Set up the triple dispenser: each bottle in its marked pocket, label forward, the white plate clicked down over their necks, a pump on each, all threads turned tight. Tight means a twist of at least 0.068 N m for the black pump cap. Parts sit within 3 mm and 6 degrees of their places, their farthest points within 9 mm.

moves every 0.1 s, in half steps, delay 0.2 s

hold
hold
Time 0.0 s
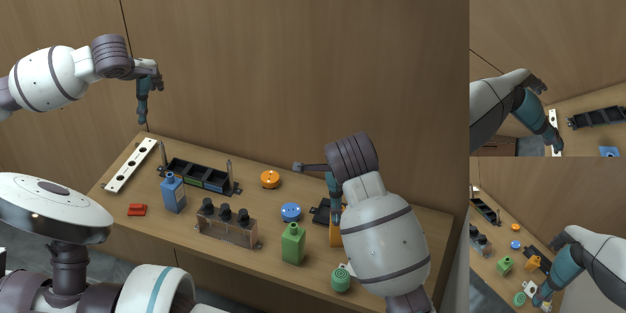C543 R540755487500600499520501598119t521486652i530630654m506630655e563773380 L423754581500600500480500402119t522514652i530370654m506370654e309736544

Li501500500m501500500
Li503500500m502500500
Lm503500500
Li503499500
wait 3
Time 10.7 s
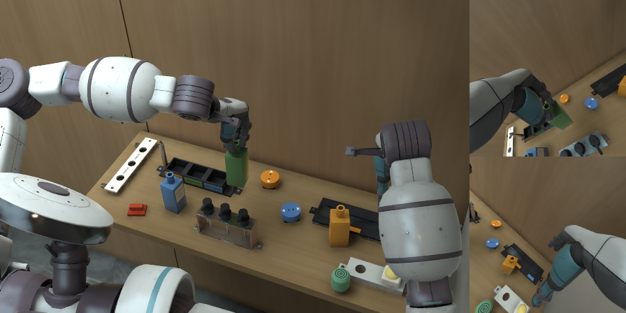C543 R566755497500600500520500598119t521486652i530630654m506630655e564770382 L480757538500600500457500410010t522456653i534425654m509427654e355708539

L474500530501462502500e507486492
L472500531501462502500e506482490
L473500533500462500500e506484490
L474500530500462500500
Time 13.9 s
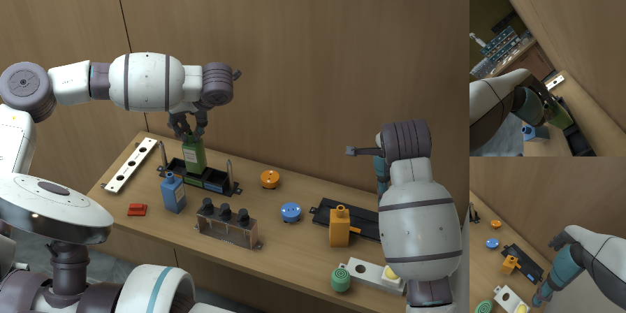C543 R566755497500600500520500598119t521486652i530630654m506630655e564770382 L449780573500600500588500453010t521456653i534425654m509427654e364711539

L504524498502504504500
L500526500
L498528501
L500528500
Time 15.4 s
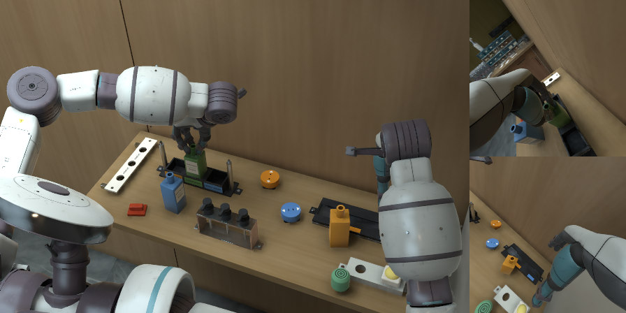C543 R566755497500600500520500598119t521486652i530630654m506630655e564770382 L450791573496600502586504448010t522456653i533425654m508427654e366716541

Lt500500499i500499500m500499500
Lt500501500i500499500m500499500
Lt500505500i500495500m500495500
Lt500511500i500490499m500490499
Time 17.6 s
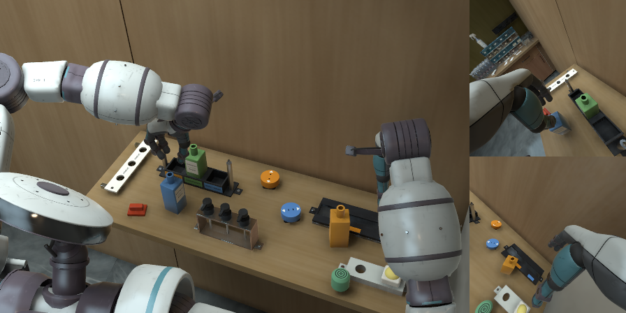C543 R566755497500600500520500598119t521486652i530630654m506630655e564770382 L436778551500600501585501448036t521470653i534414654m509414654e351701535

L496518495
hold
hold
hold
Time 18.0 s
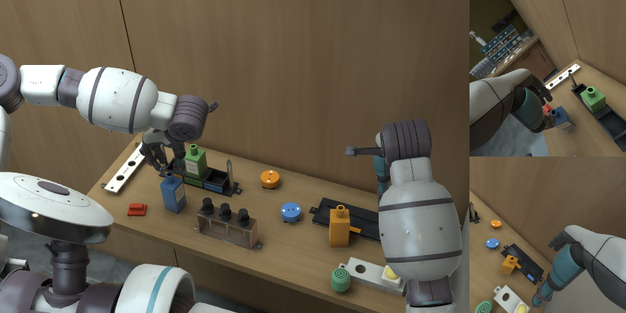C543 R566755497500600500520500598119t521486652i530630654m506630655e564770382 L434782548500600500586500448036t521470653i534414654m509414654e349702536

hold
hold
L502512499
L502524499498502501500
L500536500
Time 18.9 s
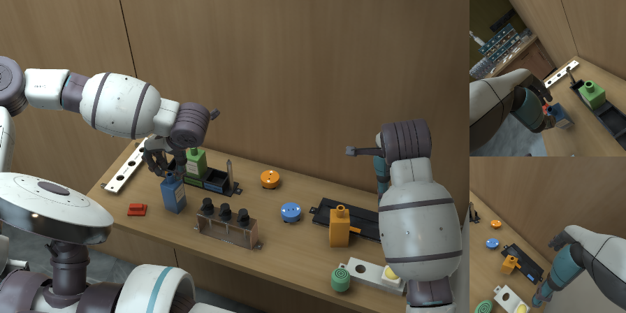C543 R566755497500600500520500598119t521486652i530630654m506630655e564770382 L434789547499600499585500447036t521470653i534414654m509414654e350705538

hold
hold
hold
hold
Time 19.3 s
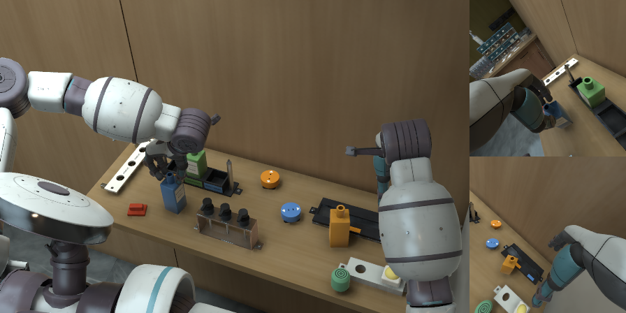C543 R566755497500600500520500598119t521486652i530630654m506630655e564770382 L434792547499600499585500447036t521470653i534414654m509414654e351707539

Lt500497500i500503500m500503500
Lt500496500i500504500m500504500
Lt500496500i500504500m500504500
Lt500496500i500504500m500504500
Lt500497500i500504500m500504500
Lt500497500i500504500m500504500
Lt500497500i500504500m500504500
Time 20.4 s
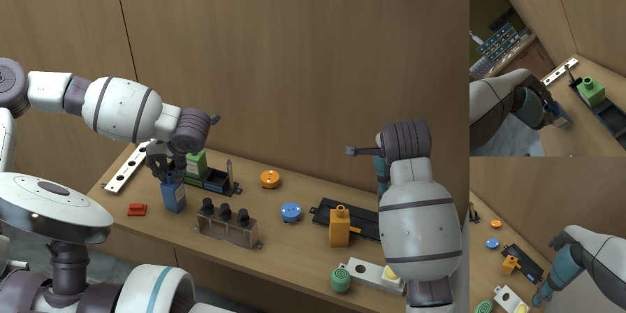C543 R566755497500600500520500598119t521486652i530630654m506630655e564770382 L434792547499600499585500447018t522462653i534424654m509423654e351707539

Lt500501500i500505500m500505500
Lt500497499i499501499m500501499
Lt501489497i499502498m499503498
Lt502482495i499504498m499504497
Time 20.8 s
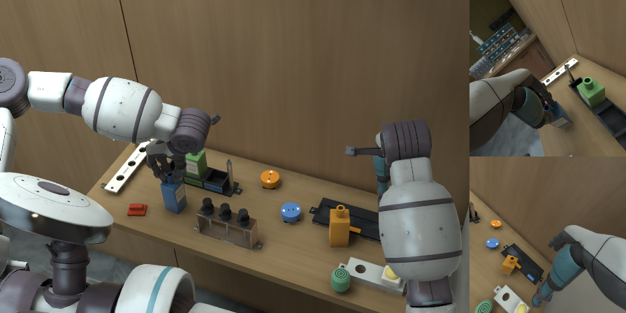C543 R566755497500600500520500598119t521486652i530630654m506630655e564770382 L434792547499600499585500447013t521461653i534428655m509428655e351707539

Li499506498m499506497
L499494498i499508498m500507497
L499484498t501487496i498509497
L500464500e497478488
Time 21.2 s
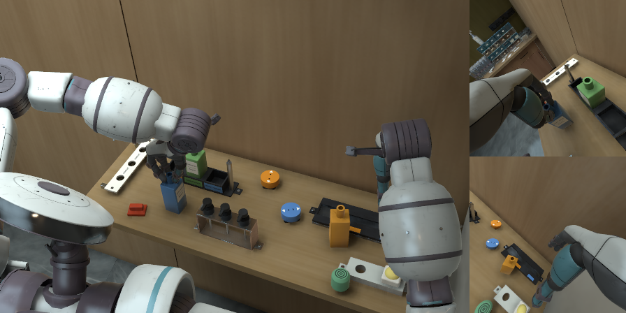C543 R566755497500600500520500598119t521486652i530630654m506630655e564770382 L434792547499600499585500447010t522458652i534426654m509428654e351707539

L501444502e494468483
L500422500e490462478
L500406500e486458476
L503396501500504500500e487456473
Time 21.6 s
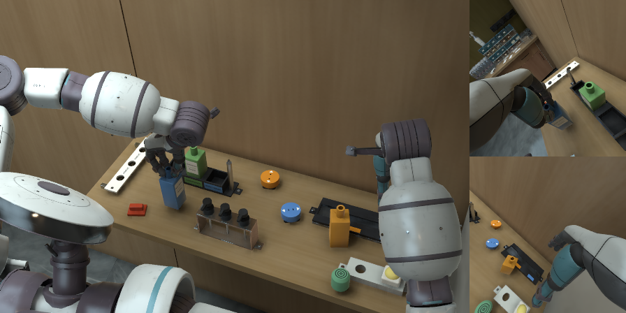C543 R566755497500600500520500598119t521486652i530630654m506630655e564770382 L434785547499600499585500447010t522458653i533427654m509428654e350703537

L506396504500508500500e492458473
L512410507500518500500e493466477
L519432513500528500500
L526460517500534500500
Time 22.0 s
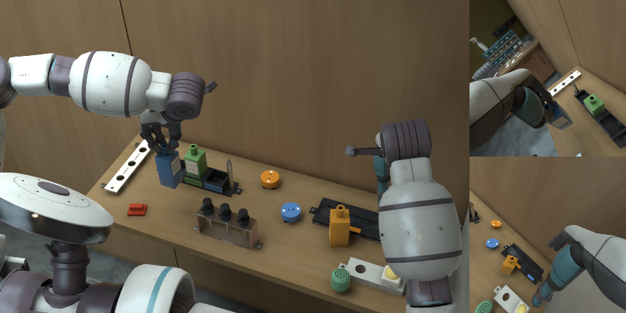C543 R566755497500600500520500598119t521486652i530630654m506630655e564770382 L435764548500600499583500445010t522458653i533427654m509428654e347694531

L528482518500536500500
L526498517500536500500
L525502515502536499500t500486496
L525500515502536499500e489506505
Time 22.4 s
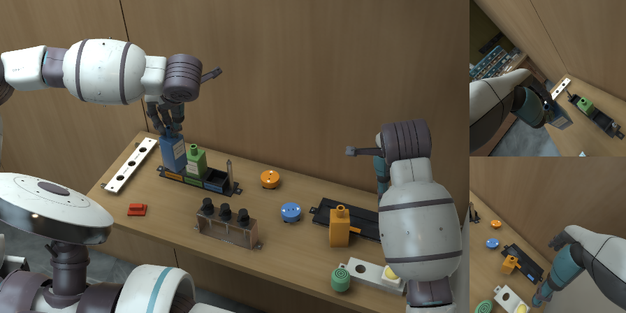C543 R566755497500600500520500598119t521486652i530630654m506630655e564770382 L440753551499600499568500427010t522458653i533427654m509428654e346692529

L526500517502536499500e489506505
L526502517501538497500e486510507
L526504517499538498500
L526502517499536498500
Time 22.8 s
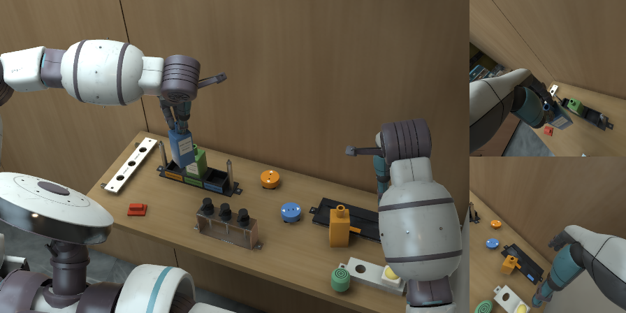C543 R566755497500600500520500598119t521486652i530630654m506630655e564770382 L445753554498600500546501411010t522458653i533427654m509428654e345693531

L526500517501536497500
L526500517501536497500
L526502517499536498500
L526502517499536498500e488544526
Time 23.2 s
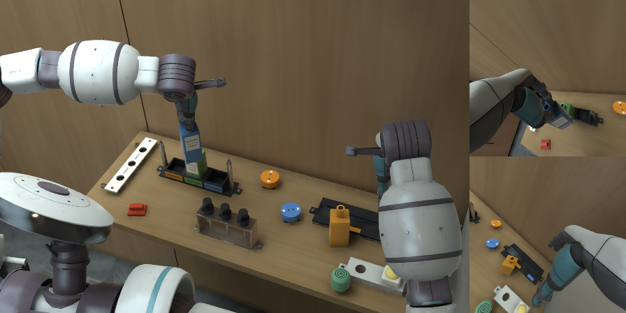C543 R566755497500600500520500598119t521486652i530630654m506630655e564770382 L451753558499600500520500402010t522458653i533427654m509428654e342697533

L526500517501536497500e487550528
L526502517501536497500
L526502517500536500500
L525504515500536500500
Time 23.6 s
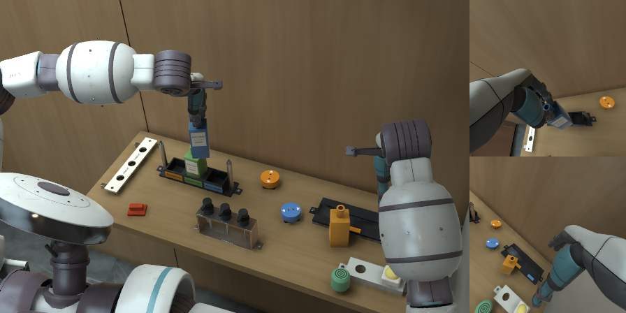C543 R566755497500600500520500598119t521486652i530630654m506630655e564770382 L457753562499600500493500400010t522458653i533427654m509428654e340704537

L522510514499532498500
L517518512499526498500
L513524509499518498500
L509526505499512498500e494518507
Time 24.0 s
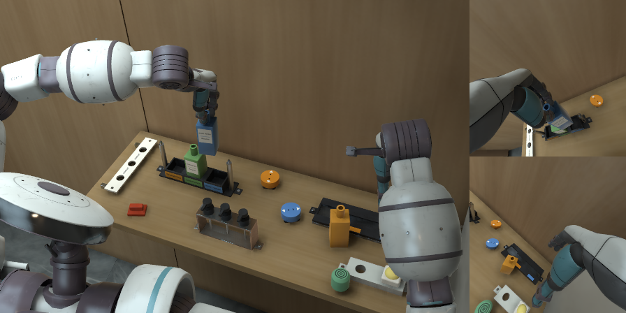C543 R566755497500600500520500598119t521486652i530630654m506630655e564770382 L462754565499600500467500405010t522458653i533427654m509428654e339711540

L504522500e495508503
L500512500
L500504500
hold
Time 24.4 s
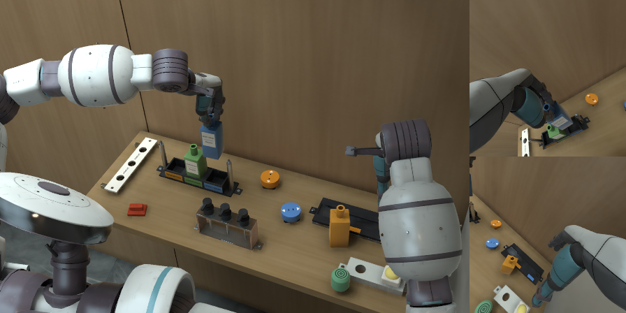C543 R566755497500600500520500598119t521486652i530630654m506630655e565770383 L464760566499600500458499409010t522458653i533427654m509428654e338714542

hold
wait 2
L500506500502504499500
L500514500502506499500
L497530499501508497500
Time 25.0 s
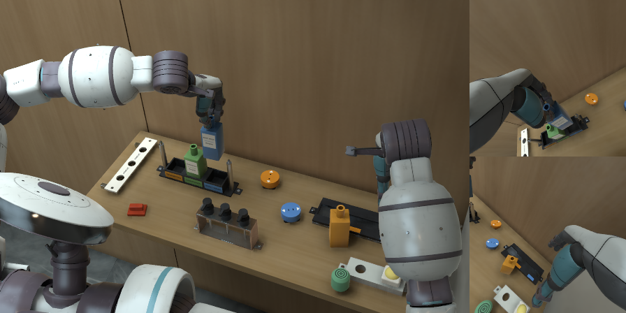C543 R566755497500600500520500598119t521486652i530630654m506630655e565770383 L464760566499600500458500409010t522458653i533427654m509428654e338715542

L497548499503510496500
L498564501e485532511
L498570501500502500500e496530511
L500562500e498528510
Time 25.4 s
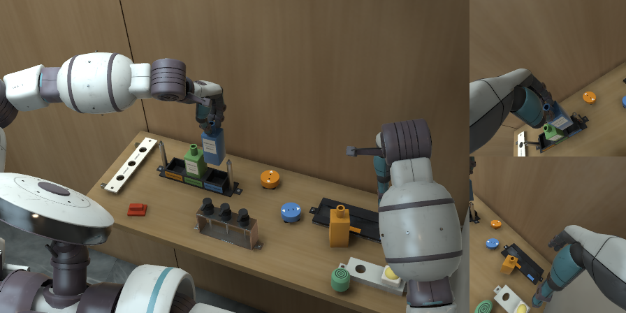C543 R566755497500600500520500598119t521486652i530630654m506630655e565770382 L464766566501600502453502412010t522458653i533427654m509428654e335719544

L500554500e500528509
L500538500e501520506
L500528500e502512504
L500524500
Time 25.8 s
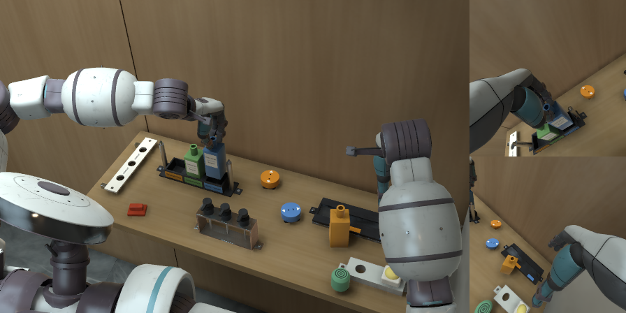C543 R566755497500600500520500598119t521486652i530630654m506630655e564770382 L464780566501600502452502412010t522458653i533427654m509428654e334725546

L499526498
L500526500
L500528500
L500524500
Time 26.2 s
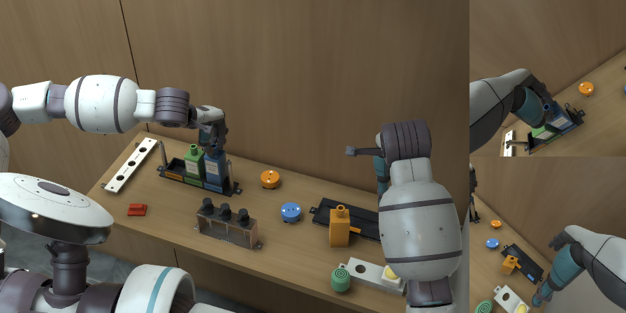C543 R566755497500600500520500598119t521486652i530630654m506630655e564770382 L464786566501600502452502412010t522458653i533427654m509428654e334728547

L500514500
L500504500
hold
hold
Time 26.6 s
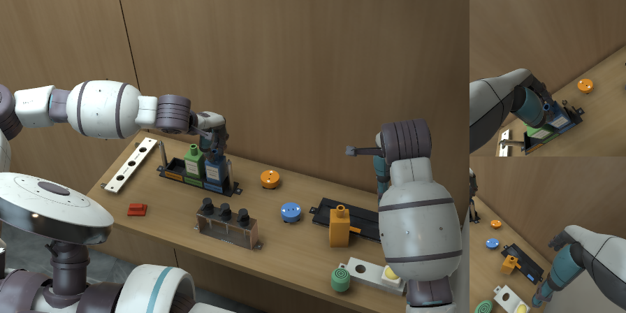C543 R566755497500600500520500598119t521486652i530630654m506630655e565770382 L464791566501600502452502412010t522458653i533427654m509428654e334731548

hold
L500500500
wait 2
R500500491 Lt500493498i499504499m500503499
R501500479 Lt500499500i500501500m500501500
R501500460 Lt500501500i500499500m500499500
R501500442
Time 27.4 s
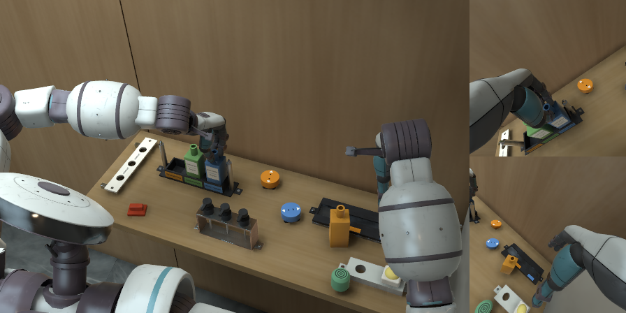C543 R566755496500600500520500598119t521486652i530630654m506630655e564771382 L464791566501600502452502412010t522458653i533427654m509428654e334731548

R503500423e485540463 L502490499t500501500i500499500m500499500
R502500411 L502478499i500499500m500499500e502480495
R503500403 L503456496500502500500t500505500i500494500m500494500
R503498403 L511440490500504500500t500510500i500489500m500488500
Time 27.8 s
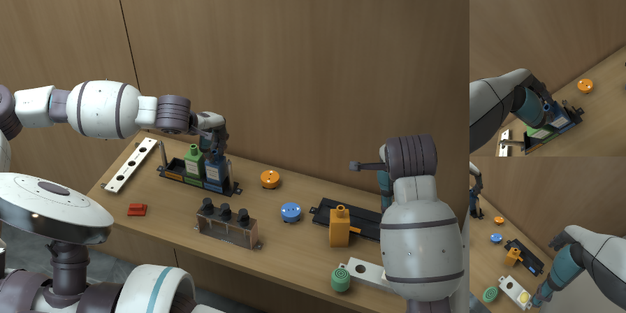C543 R567755485500600501520499598119t521486652i530630654m506630655e562778376 L464790566501600501452502412014t522460653i534425655m509427654e335731548

R503500412 L533446476500512500500t500510500i500489500m500487500
R502500424e482528471 L559464461500522500500t500505500i500494500m500492500e543482497
R502502439e483512464 L576484451500528500500e555490500
R502500453e485502463 L584496443500532500500e563500501
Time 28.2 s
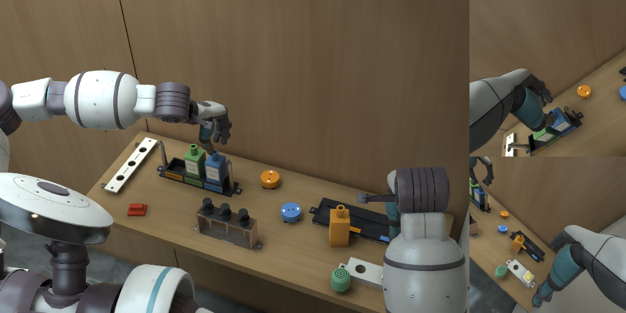C543 R567755464500600501520499598119t521486652i530630654m506630655e557789369 L467780564501600502448502414032t521469653i534416655m509416654e337726546

R502500466e488498470 L585502440498532501500
R500500480e492494477 L585500440498532501500
R500500491e497498493 L585500442500532500500
Re499498498 L585500442499532498500
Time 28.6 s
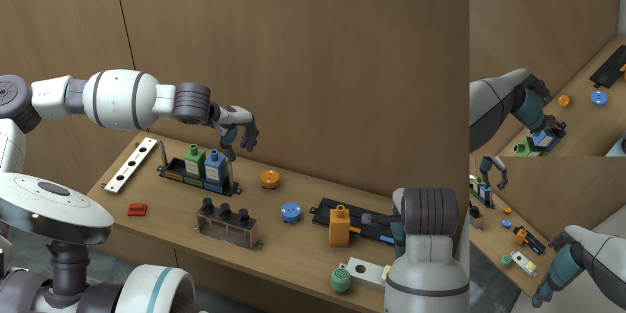C543 R567755453500600501520499598119t521486652i530630654m506630655e554790362 L484777552501600501430501428035t521470653i534414655m509414654e350725546

L585500442499532498500
L585502440499532498500
L585502440500530500500e575516486
L585500442500530500500e577512481
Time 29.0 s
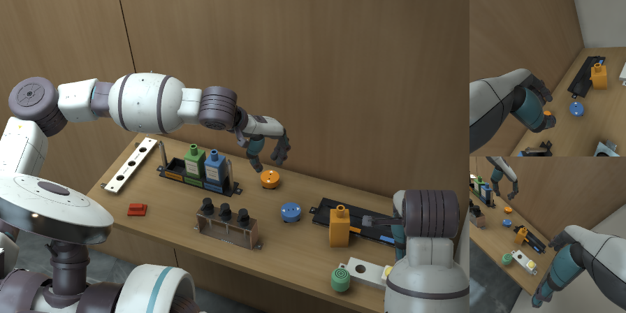C543 R567755452500600500520500598119t521486652i530630654m506630655e553790360 L503777539500600500415500447035t521470653i534414655m509414654e366727545

L585498442499532498500e576516479
L583502441499532498500e574504474
L580500444499530498500e571486467
L575500447500526500500e572498466
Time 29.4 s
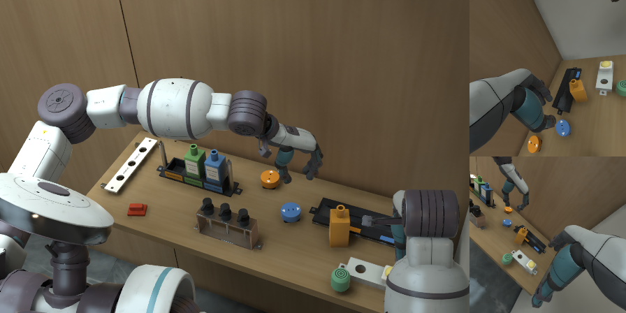C543 R567755452500600500520500598119t521486652i530630654m506630655e553790361 L522778526500600500405500469035t521470653i534414655m509414654e384731541

L565502456500524500500e562518473
L554504464499520498500
L541512474501514497500
L528520480501510497500
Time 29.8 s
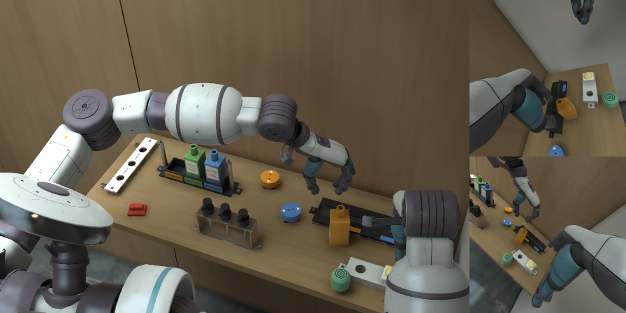C543 R567755452500600500520500598119t521486652i530630654m506630655e553790360 L538778515499600500401499489035t521470653i534414655m509414654e400731534

R500500500 L516520488500506500500
L505516496500502500500
L502510499
L500504500
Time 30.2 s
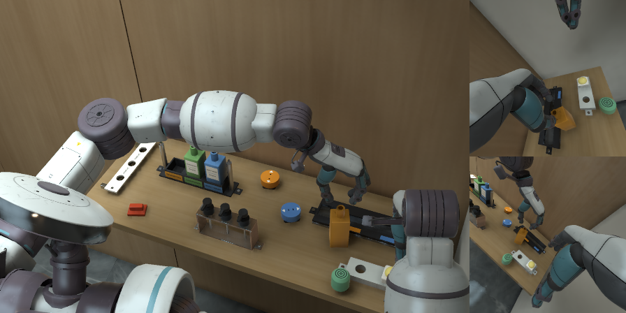C543 R568755452500600500520500598119t521486652i530630654m506630655e553790360 L545781511500600500400500498035t521470653i534414655m509414654e407735531

hold
hold
hold
L498510501
L498524501499502498500
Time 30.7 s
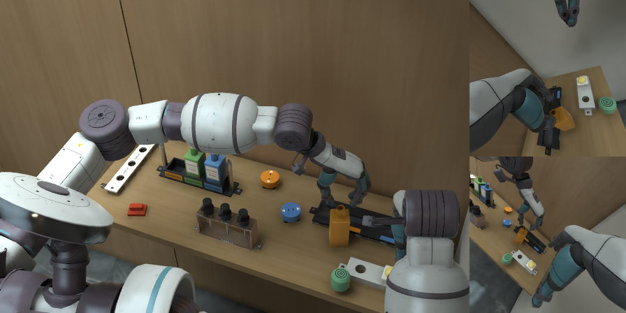C543 R568755452500600500520500598119t521486652i530630654m506630655e553790360 L545782510500600500400500498035t521470653i534414655m509414654e407736531

L500536500e496514506
L500542500
L500534500
L500522500
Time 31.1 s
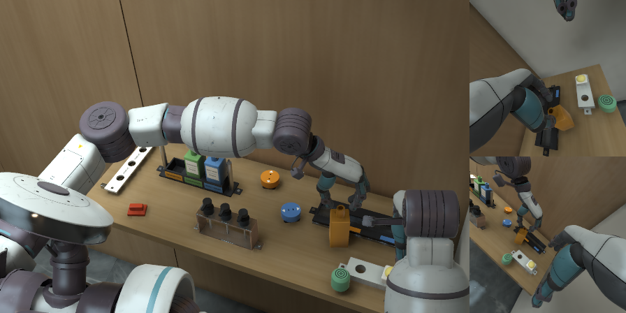C543 R568755452500600500520500598119t521486652i530630654m506630655e553790360 L545787510501600500400501499035t521470653i534414655m509414654e406738532

L498512501
hold
hold
hold
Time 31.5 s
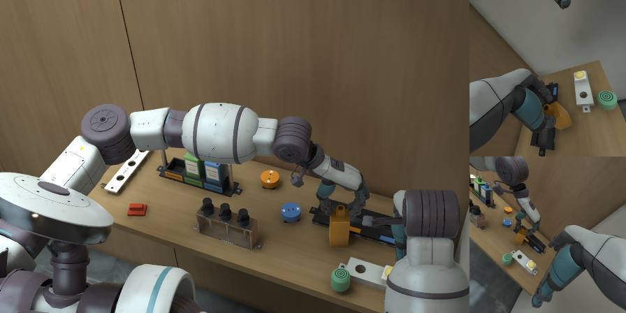C543 R568755452500600500520500598119t521486652i530630654m506630655e553790360 L545792510501600500400501499035t521470653i534414655m509414654e406741533

hold
Lt500496500i500503500m500503500
Lt500495500i500505500m500505500
Lt500495500i500505500
Lt500496500i500505500m500505500
Lt500497500i500505500m500505500
Lt500497500i500505500m500505500
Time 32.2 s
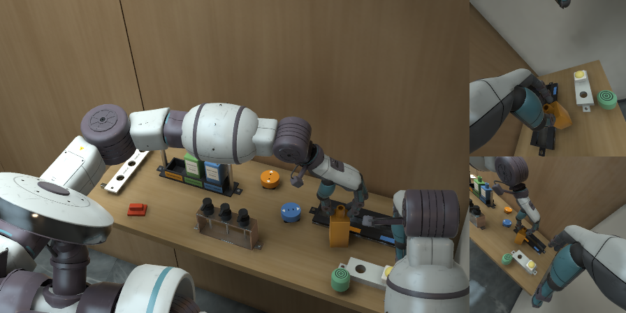C543 R568755452500600500520500598119t521486652i530630654m506630655e553790360 L544792511501600500400501499027t522465653i534418655m509418654e406741533

Lt500496500i500505500m500505500
Lt500496500i500505500m500505500
Lt500496500i500505500m500505500
Lt500499500i500506500m500505500
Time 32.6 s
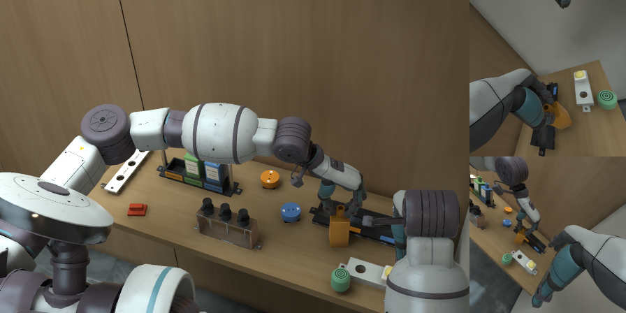C543 R568755452500600500520500598119t521486652i530630654m506630655e553790360 L544792511501600500400501499018t522462653i534424655m509423654e406741533

Lt500498499i500502499m500501499
Lt500491497i499503498m499503498
Lt501484495i499504497m499505497
Li499505498
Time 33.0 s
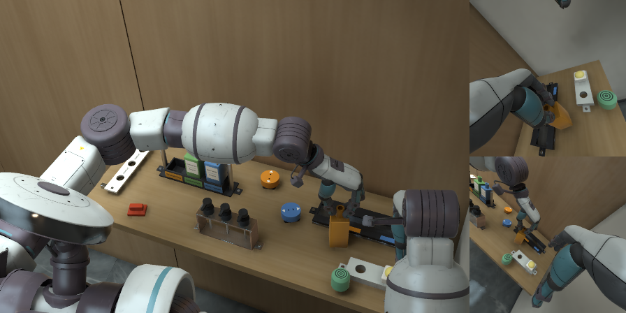C543 R568755452500600500520500598119t521486652i530630654m506630655e553790360 L544792510501600500400501499013t522461654i534429655m509427655e406741533

L500494500t501490497i499504499m500504498
L500482500t501491498m500505498
L500462500i499505499
Re500498500 L499440498e502468490
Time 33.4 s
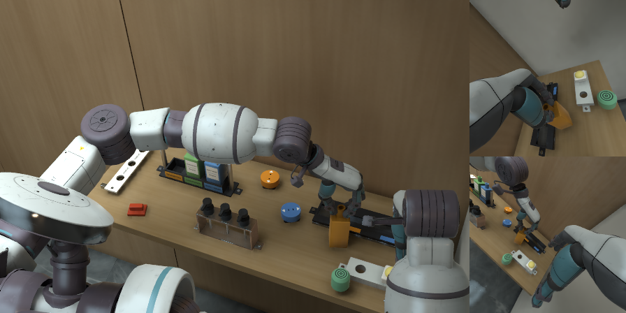C543 R568755452500600500520500598119t521486652i530630654m506630655e553790360 L544792511501600500400501499010t522458652i534428654m509427654e406741533

L499418498e499438485
L500402500t501490497e500422478
L495394504500496500500t501488497i498506498m500506498e496424478
L487396506500490500500t501486496m500507497e490436483
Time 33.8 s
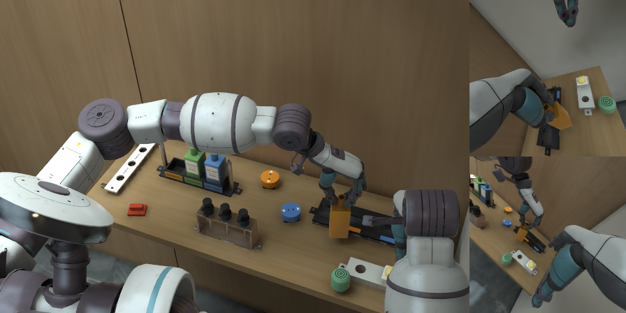C543 R568755452500600500520500598119t521486652i530630654m506630655e553790360 L544780510501600500400501499010t522458653i534428655m509427654e406733531

L475410516500482500500i498507498e473440490
L459436526500472500500
L449462533500464500500
L447484534500462500500
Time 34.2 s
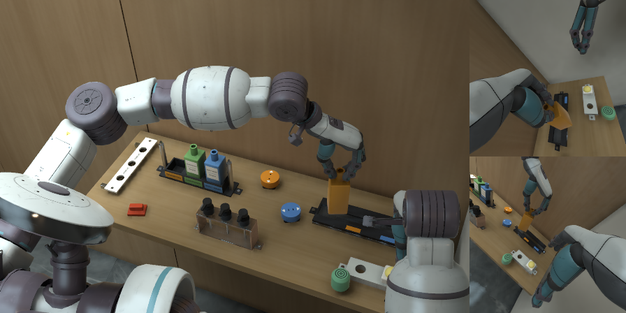C543 R568755452500600500520500598119t521486652i530630654m506630655e553790360 L542759512501600500400501491010t522458653i533428655m509427654e403719527

L449498533500462500500
L449500533501464502500e457474507
L449500533501464502500e458474504
L449500533500462500500e462470500
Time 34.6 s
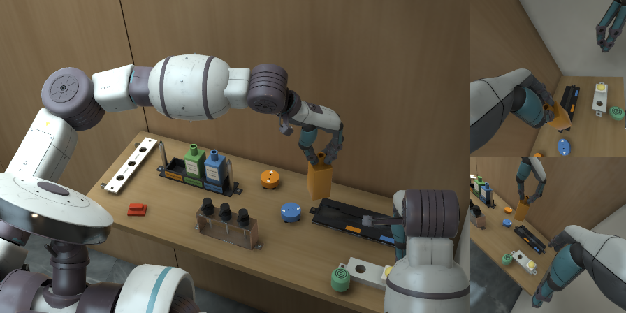C543 R567755452500600500520500598119t521486652i530630654m506630655e553790360 L531754519501600500407501464010t522458653i533428655m509427654e392709529

L449500533501462502500e468480502
L447498534501464502500
L449500533499464503500e470494507
L449498533500462500500e476508514
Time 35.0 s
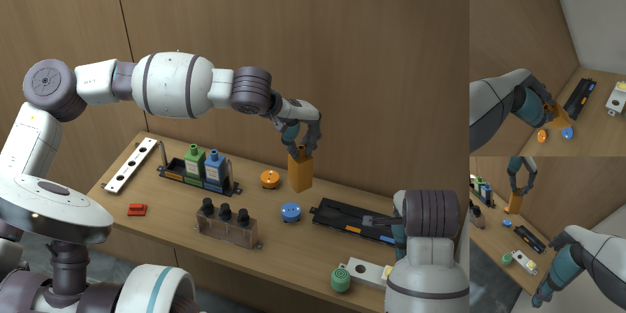C543 R568755452500600500520500598119t521486652i530630654m506630655e553790360 L519754526501600500420501440010t521458653i533428655m509427654e384704530

L450500530501462502500e479518517
L449502533501464502500e480522518
L449502533499464503500e481508511
L449500533499462503500
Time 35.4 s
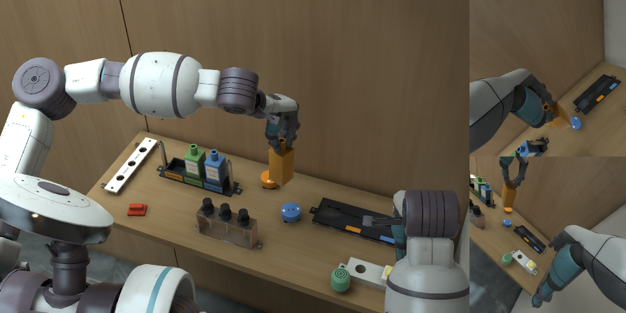C543 R568755452500600500520500598119t521486652i530630654m506630655e553790360 L508753534501600500440501420010t521458653i533428655m509427654e377705533

L448498531501462502500
L450500530501464502500
L449500533501464502500
L447500534499462503500e484484494
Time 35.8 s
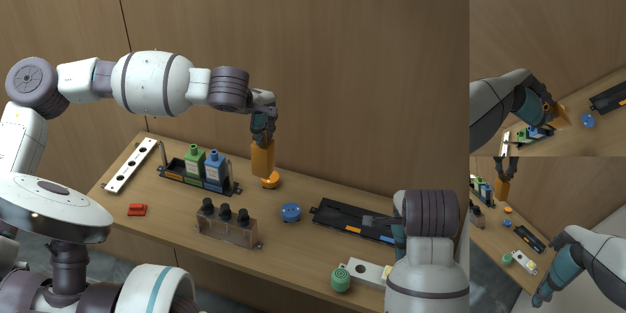C543 R568755452500600500520500598119t521486652i530630654m506630655e553790360 L497754541501600500465501406010t521458653i533428655m509427654e372705534

L449500533499462503500e486484493
L449500533501462502500e487486495
L449500533501464502500e485488496
L449498533499464503500e488490497
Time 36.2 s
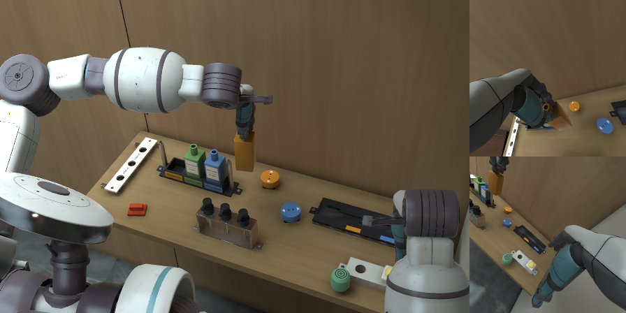C543 R568755452500600500520500598119t521486652i530630654m506630655e553790360 L486754548501600500492500400010t521458653i533428655m509427654e368702534

L449500533499462503500e490494498
L449500533501462502500e488494499
L449502533501462502500e488496499
L449500533499462503500e489490496
